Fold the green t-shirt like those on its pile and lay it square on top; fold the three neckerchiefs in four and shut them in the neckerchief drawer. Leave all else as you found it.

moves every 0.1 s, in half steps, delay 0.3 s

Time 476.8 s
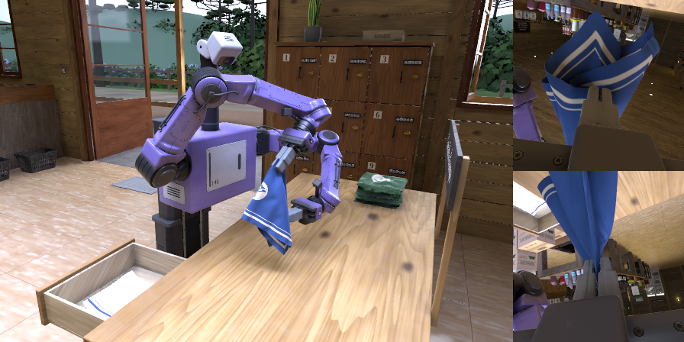C516 R517573497445568452566500425006e469516499 L524614503425504434566500425002e576579615

hold
hold
hold
hold
hold
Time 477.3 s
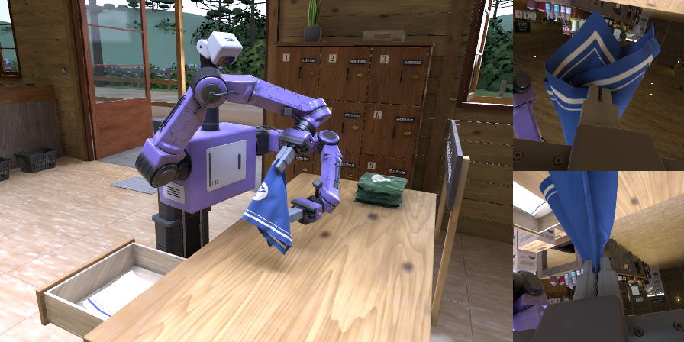C516 R517573497445568452566500425006e469516499 L524614503425504434566500425002e576579615

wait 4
L500500500500500500520
hold
hold
hold
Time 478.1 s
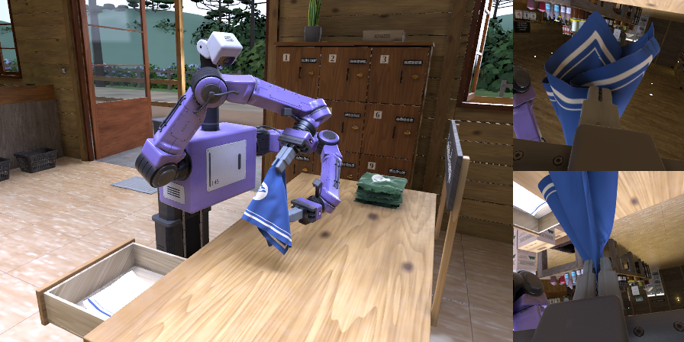C516 R517573497445568452566500425006e469516499 L524614503425504434566500425002e576579615

L500500500500500500522
hold
L500500500500500500518
hold
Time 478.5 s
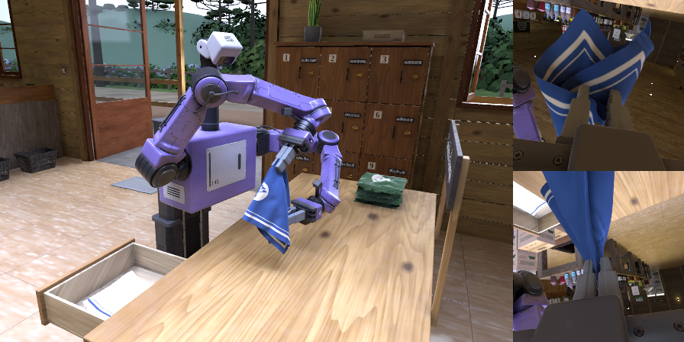C516 R517572497445568452566500425006e469516499 L524614503425504433567500425022e576579615

hold
hold
hold
hold
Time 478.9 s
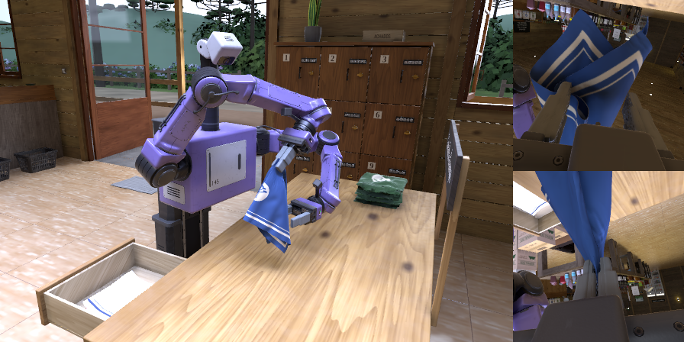C516 R517572497445568452566500425006e469516499 L524614503425504433567500425062e576579615

hold
hold
hold
hold
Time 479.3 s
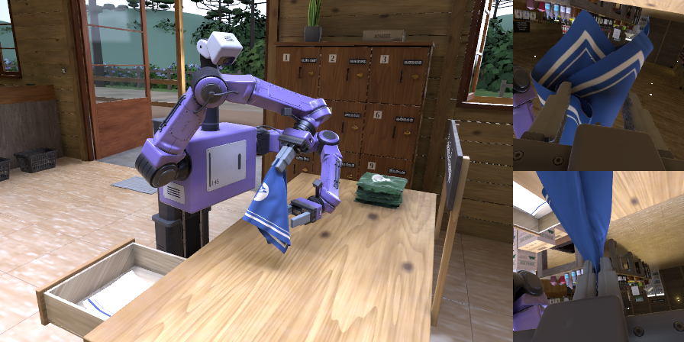C516 R517572497445568452566500425006e469516499 L524614503425504433567500425062e576579615

hold
hold
hold
hold
hold
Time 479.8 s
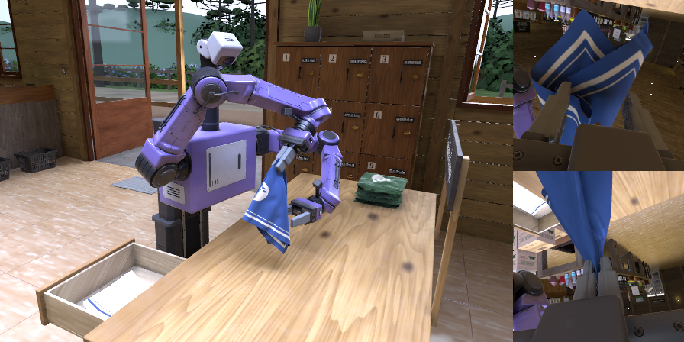C516 R517572497445568452566500425006e469516499 L524614503425504433567500425062e576579615

R494500493496496505500 L501498503500496500522
R491500487491492511500 L504496506500492500500
R486500483485488513500 L507494510500488500500
R486500483484486515500 L509492513500486500500
R484498482484486515500 L507492514500486500500
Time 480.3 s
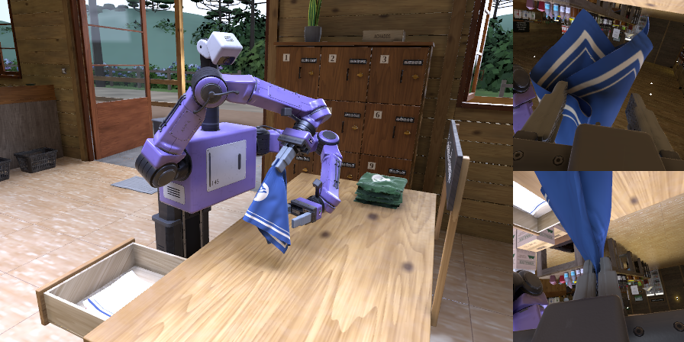C516 R516573496444566449567500426006e469516500 L524614503427504432568500426084e576579616

R484498482484486517500e497494525 L505492513500486500500
R485498480482486516500e495494524 L499494511500486500500
R484500482483486514500e497496521 L495496506500486500500
R486500483483486514500 L489498499500486500500
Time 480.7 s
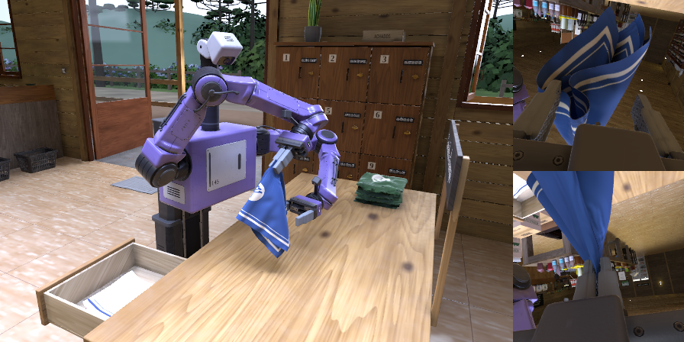C516 R514572494443556440573500431006e469516502 L525613505432504427573500432084e575579622

R485500480483486514500 L483500490500486500500
R485500480483486514500 L478500486500486500500
R485500480483486514500 L477502483500486500500
R486500483483486512500e494496513 L474502484500486500500
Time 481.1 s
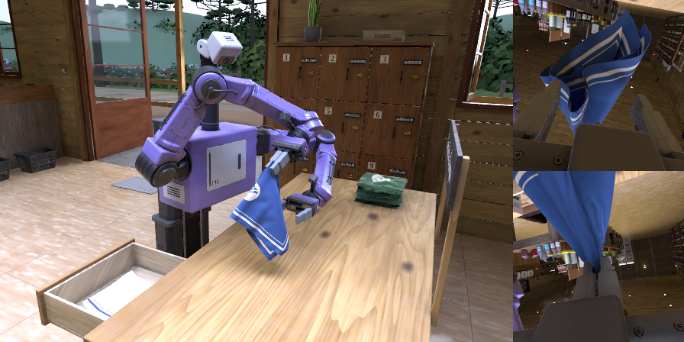C516 R512573491444547432577500437006e468515505 L524613505437504422578500437084e574580625

R486500483482486511500 L476502485500486500500
R484498482482486511500 L474502484500486500500
R485498480482486511500 L475502482500486500500
R485500480482486511500 L473502481500486500500
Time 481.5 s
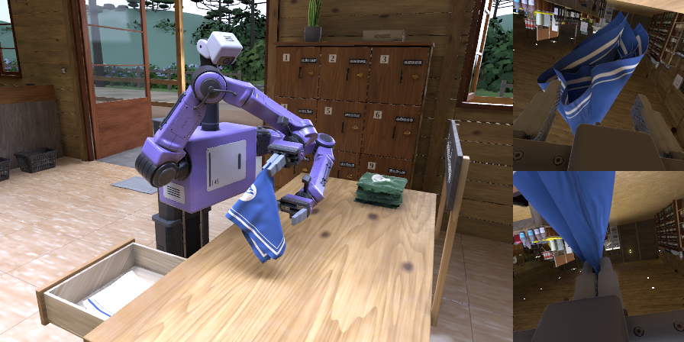C516 R509573488447536423582500443006e468515506 L520613503444504418582500443084e574584625

R487500481482486511500 L477502483502488501500
R491500487 L485500489500490500500
hold
L498500499500498500500
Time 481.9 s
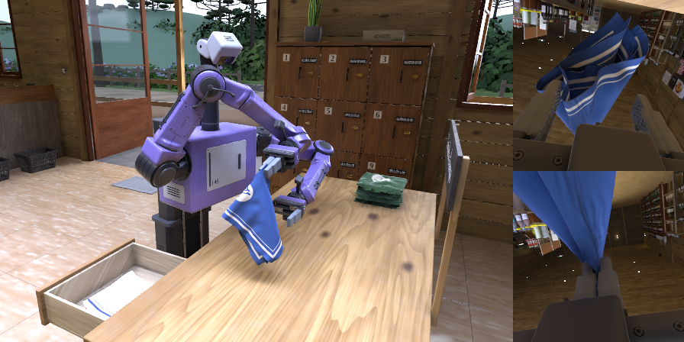C516 R507573485451524416586500449006e467514507 L516613500450504413587500450084e572591624

hold
hold
hold
hold
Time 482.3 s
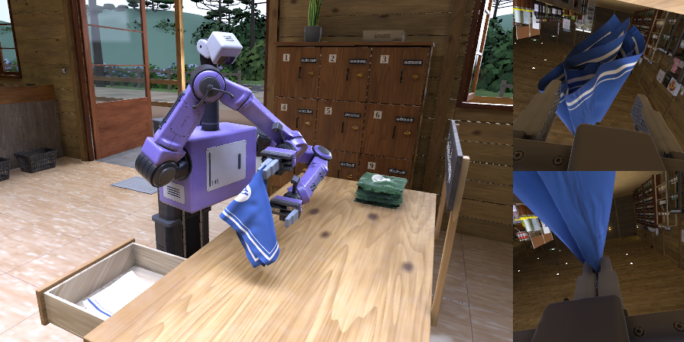C516 R506572484453519414588500452006e467514507 L515613499453504412588500453084e571597625

hold
hold
hold
hold
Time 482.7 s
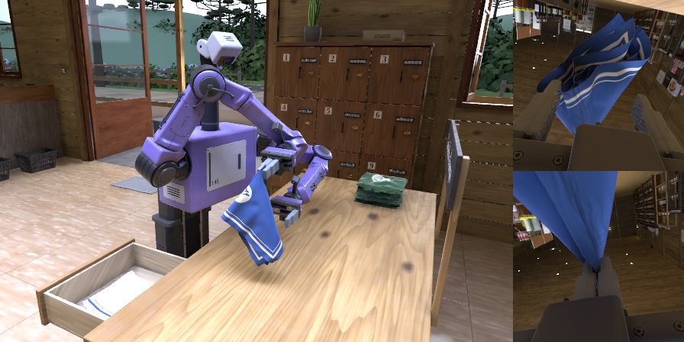C516 R506573484453519414588500452006e467514507 L515613499453504412588500453084e571597625

hold
hold
hold
hold
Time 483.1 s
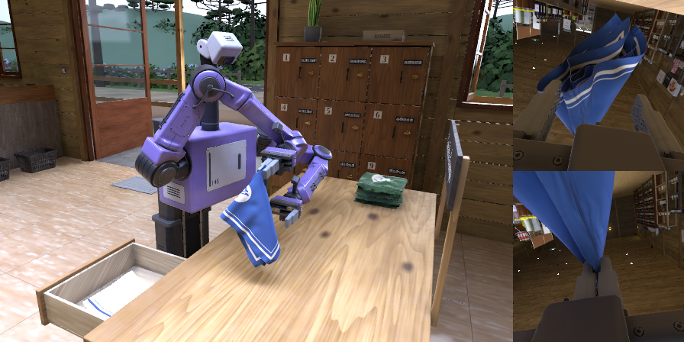C516 R506573484453519414588500452006e467514507 L515613499453504412588500453084e571596625

hold
hold
hold
hold
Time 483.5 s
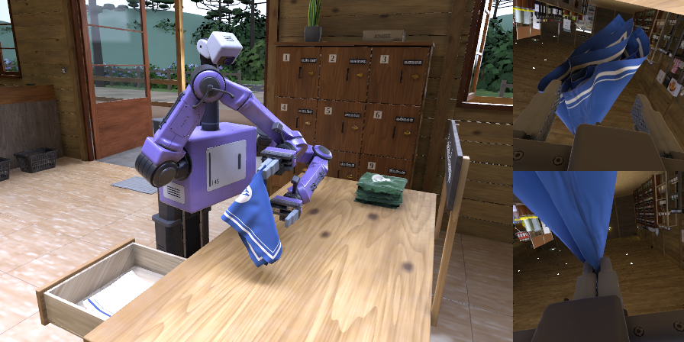C516 R506573484453519414588500452006e467514507 L515613499453504412588500453084e571596625

hold
hold
hold
hold
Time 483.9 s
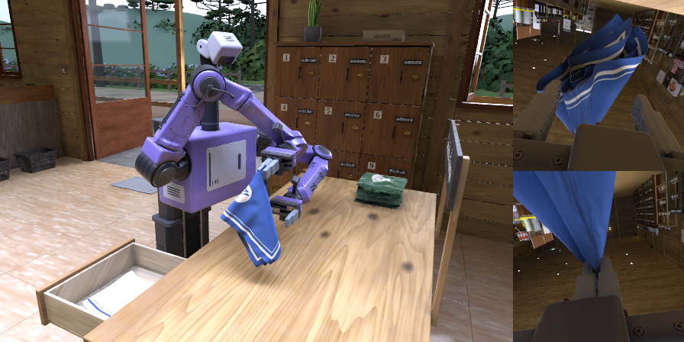C516 R506573484453519414588500452006e467514507 L515613499453504412588500453084e571596625

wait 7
R499500493 L491498496501492503500
R499500484 L482498492503484503500
R497500477 L476498491506476507500
R497500472e497498488 L478496490506474507497
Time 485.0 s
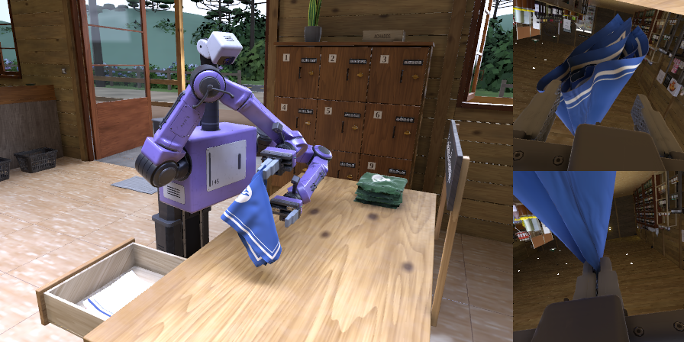C516 R506573484453519414588500452006e467514507 L515613499453504412588500453084e571596625

R497500472e497498488 L480496491506472507500
R499498473e498498486 L483496490505472509500
R499498473 L483498490505470509500
R499500473 L483498490505472509500
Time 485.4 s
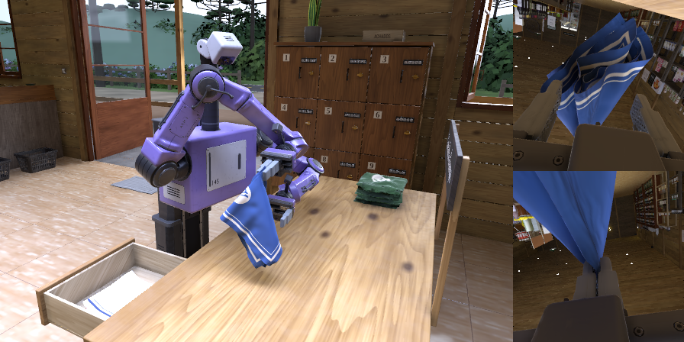C516 R506573480453519414588500452006e467514505 L511613497463505407593504463081e563612626

R499500473 L480498491506472507500
R498500475e496500489 L482496492506474507500
R499500482 L487496494504480506500
L493498497
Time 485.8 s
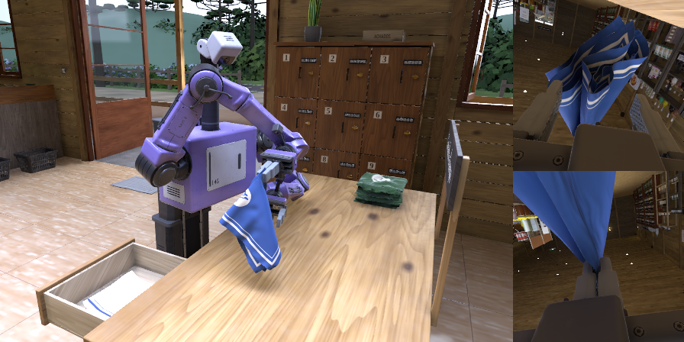C516 R506572476453519414588500452006e466514502 L508612496477507403597509478081e549628626

hold
hold
hold
L497498501500500500500
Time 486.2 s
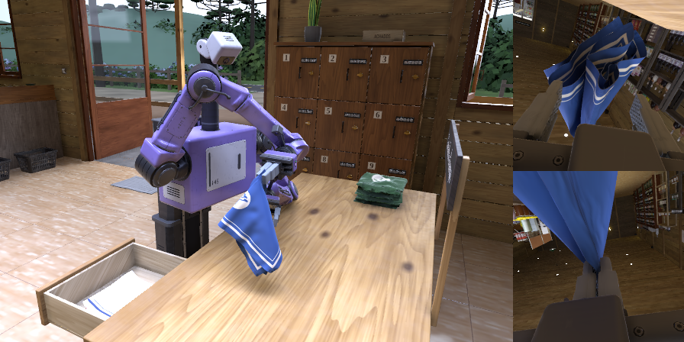C516 R505573473453519414588500452006e466514501 L506612495487508401599512488081e538637624

hold
hold
hold
hold
